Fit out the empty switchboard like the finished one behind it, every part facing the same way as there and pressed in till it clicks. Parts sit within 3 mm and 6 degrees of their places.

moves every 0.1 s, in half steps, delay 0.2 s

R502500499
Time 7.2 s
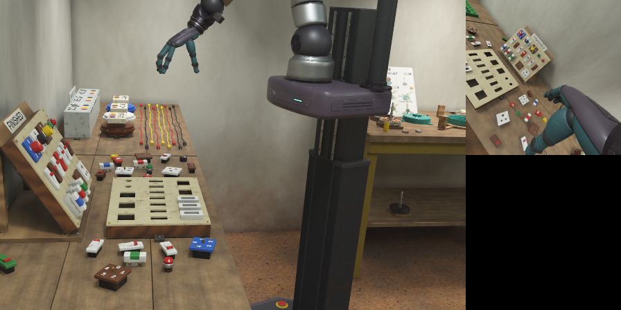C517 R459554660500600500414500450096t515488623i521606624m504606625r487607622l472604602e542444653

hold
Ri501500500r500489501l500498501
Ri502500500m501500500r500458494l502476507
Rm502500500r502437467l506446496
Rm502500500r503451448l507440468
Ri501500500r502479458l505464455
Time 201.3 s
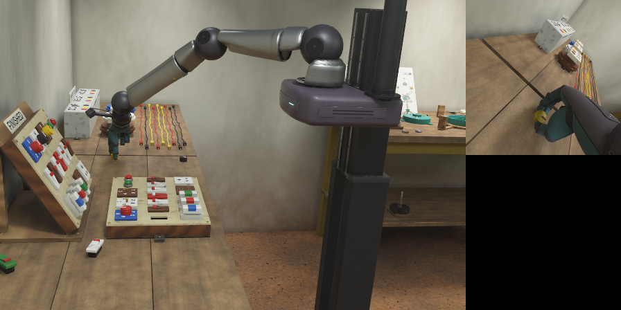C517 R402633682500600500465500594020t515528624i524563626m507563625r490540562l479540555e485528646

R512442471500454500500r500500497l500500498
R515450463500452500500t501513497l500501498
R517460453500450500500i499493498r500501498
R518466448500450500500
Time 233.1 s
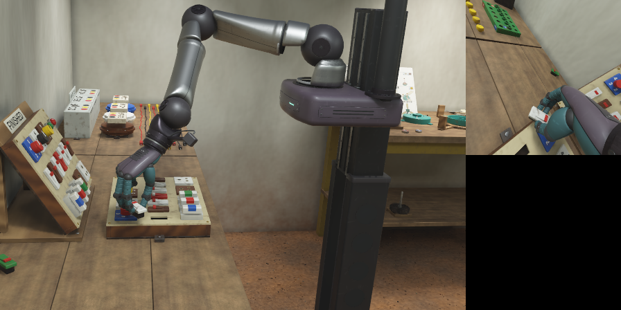C517 R451618530500600500433500426019t515530624i524564626m507564625r490542556l478541551e477513622

R524502526499452498500
R524502526499450498500
R523502524500450500500
R522502525500450500500
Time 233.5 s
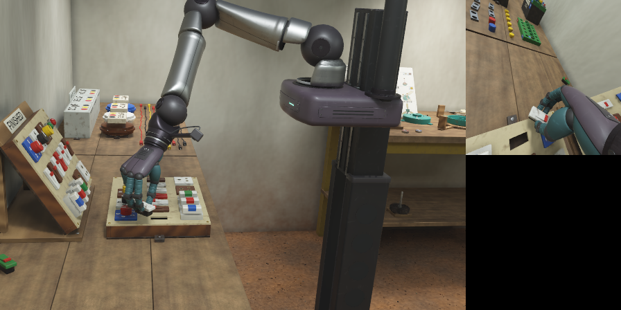C517 R455618533501600500456500410019t515530624i524564626m507564625r490542556l478541551e478502619

R523502524500452500500
R523504524500452500500
R523508524500450500500
R521510523500450500500
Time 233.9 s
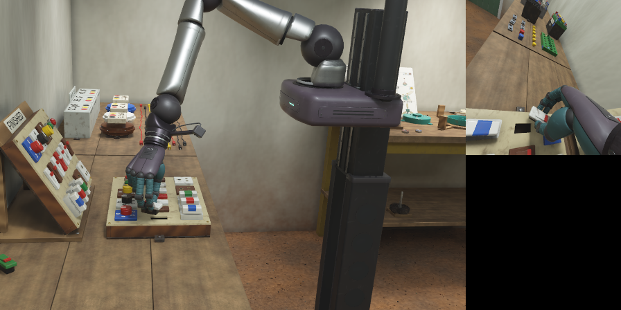C517 R457619537500600500479500402019t515530624i524564626m507564625r490542556l478541551e480493608

R519514519500450500500
R515518517499454498500e497510459
R511516512501468497500e497510468
Re498506479
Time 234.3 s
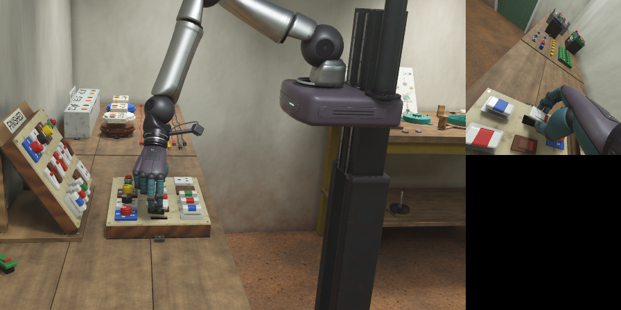C517 R461621540500600500507500400019t515530624i524564626m507564625r490542556l478541551e480493602

R504502503500494500500
hold
hold
hold
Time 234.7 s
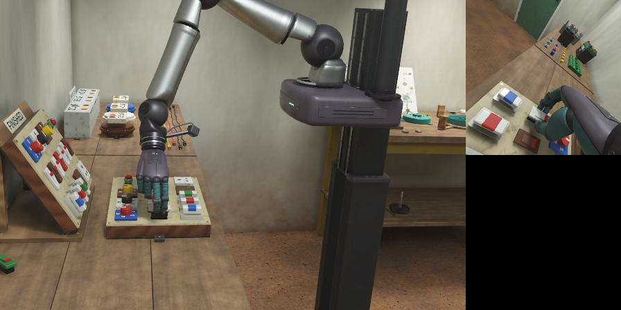C517 R462623541501600500518500402019t515530624i524564626m507564625r490542556l478541551e480493600

R501500502500502500500
R501500502502504499500
R501504502
R501506502
R501510502
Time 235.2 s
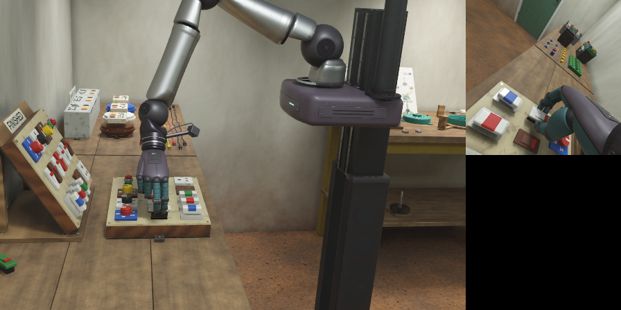C517 R461623541501600500517500401019t515530624i524564626m507564625r490542556l478541551e480494599

R501510502
R501510502t502515496i498491497r500501500l500501500
R501510502
R503510501
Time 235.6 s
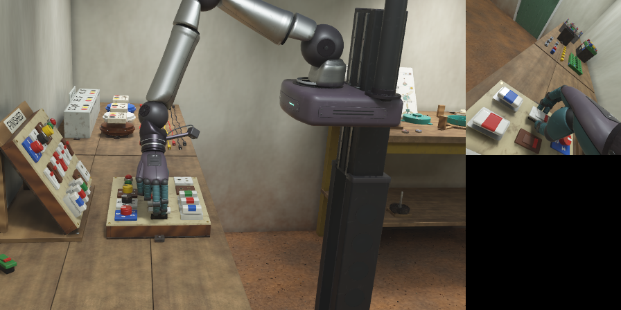C517 R461625541501600501516501401019t515530624i524564626m507564625r490542556l478542551e479495599

R503510501
R501508502
R501504502
hold
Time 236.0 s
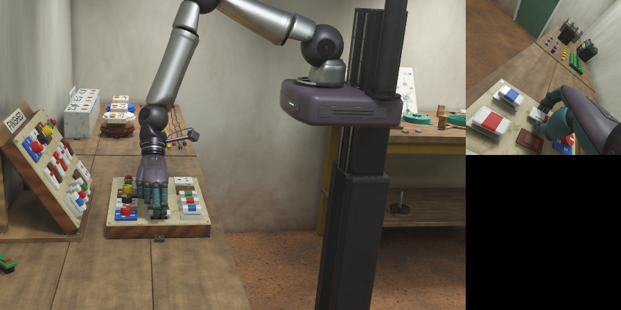C517 R461627541501600501516501401019t515529624i523563625m506564625r490543556l478542551e478497599

hold
Rt501512497i499493498m500495498
R501496502t500504499i500498499m500498499
Rt500499500i500501500m500501500
R501492502t500497500i500503500m500503500
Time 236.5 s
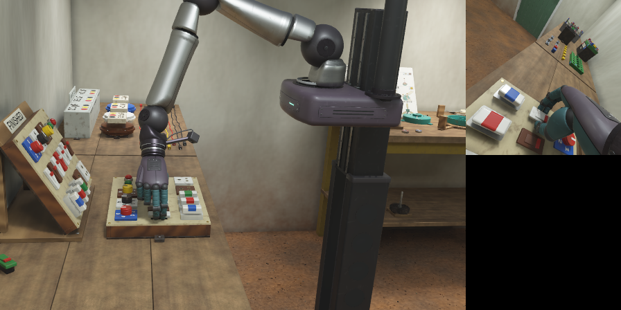C517 R461627541501600501516501401020t515529624i523564625m507564625r490543556l478542551e478497599

R503474501t500497500i500504500m500504500
R504456498497500499500
R503460483484500499500r500498502l500499501
R501480468471500497500i500501500r500498506l501498505
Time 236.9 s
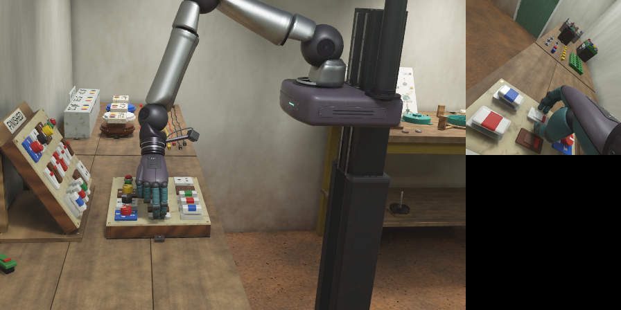C517 R461624541501600500516500401027t515526624i523568625m507568625r490543556l478542551e479494600

R501504470471500497500r500500505l500499503e484550551
R500518482481500498500r500500503l501499505e485548528
R502526495r500500502l501499504
R502532499r500500502
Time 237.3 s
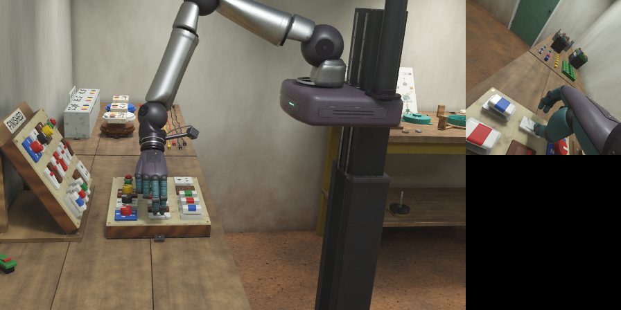C517 R461623536503599487516486402028t515525624i523569625m507568625r490541562l478540556e478499606

R503534501r500500502
R502540499r500500502l500500501
R504540498t500498501r500500502
R503534496
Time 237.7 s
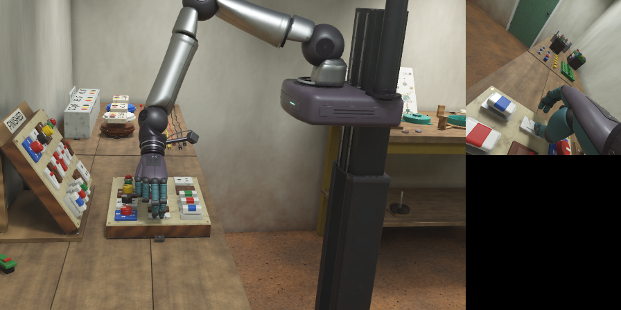C517 R461624536501599487515487402026t515528623i523569625m507568625r490541564l479539559e477501607

R504510495t499495502r500499501
R504488494t500494503
R502484495t500494503
R502486499
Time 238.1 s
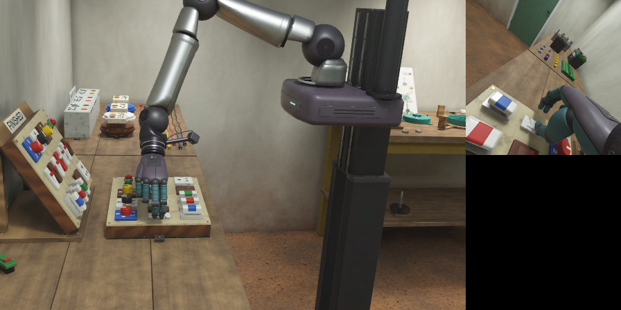C517 R461624536501599488516488402027t515526624i523569625m507568625r490540566l478539559e477501606

Rt500498501
Rt500502499
hold
hold
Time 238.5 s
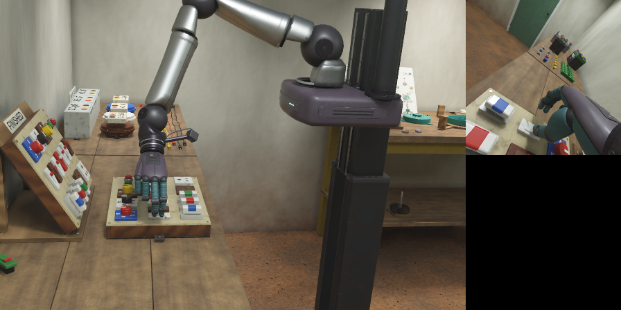C517 R461622535502599486516486402031t515522625i523569625m507568625r490540566l478539559e478500607

R503466501500504500500t500490499i500511500m500511500
R505430502503506501500t500480500i500521500m500521500
R515394503505512502500e541396497
R528382506507514501500
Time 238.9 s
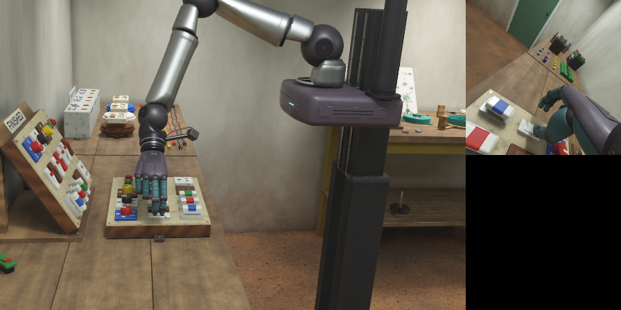C517 R461618535502599486514486402050t515515624i524580626m507579625r490540566l478539559e479496608

R549384508507518501500
R569394512509518500500
R592418518509518500500
R611442519509518500500
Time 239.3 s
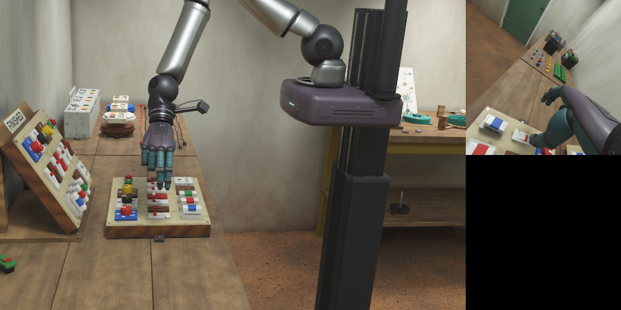C517 R468599536500600490506490401070t515504625i523589625m507589625r490540566l478539559e488477609

R624470522509518500500
R629488524509518500500
R625502526508516498500
R616506524508516498500e474610633
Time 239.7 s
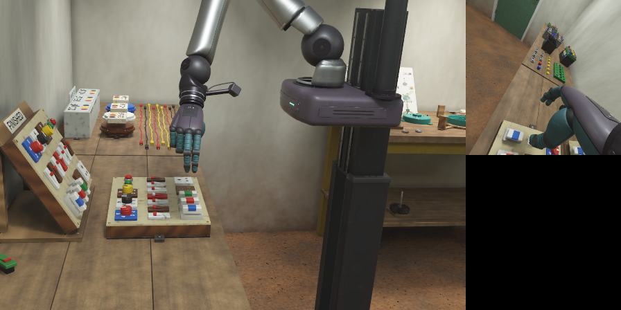C517 R489593540500600496494496400070t515504625i523589625m507589625r490540566l478539559e494471620

R588510518506512499500e472612604
R562512511504510500500e477596568
R534510505e485560532
Re491530514
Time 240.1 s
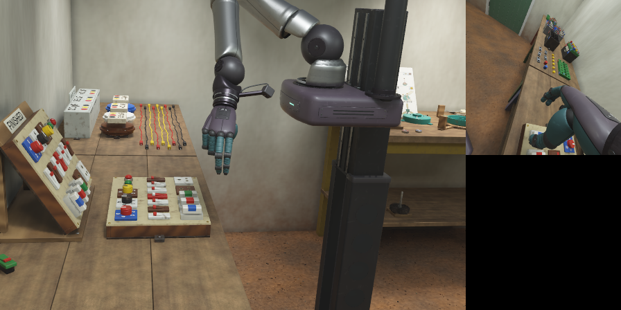C517 R502594543500600499487500401070t515504625i523589625m507589625r490540566l478539559e490488639

R507502501
hold
hold
hold
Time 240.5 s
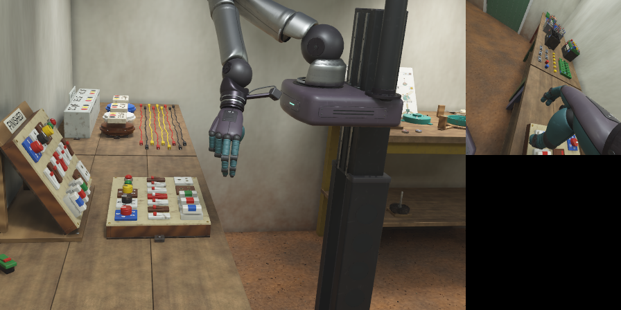C517 R504595543500600500486500401070t515504625i523589625m507589625r490540566l478539559e489492641

hold
hold
hold
hold
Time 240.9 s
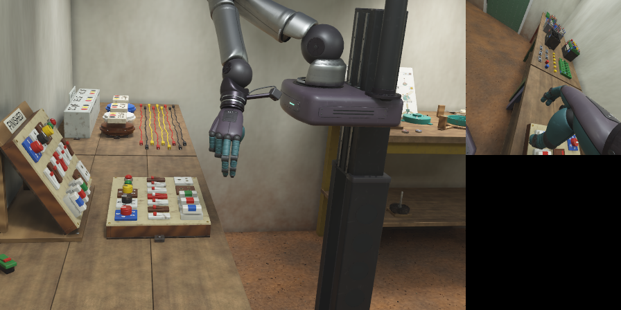C517 R504595543500600500486500401070t515504625i523589625m507589625r490540566l478539559e489492641

hold
hold
hold
hold
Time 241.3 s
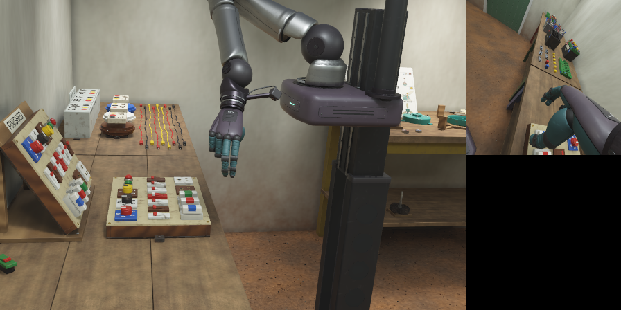C517 R504595543500600500486500401070t515504625i523589625m507589625r490540566l478539559e489492641

done
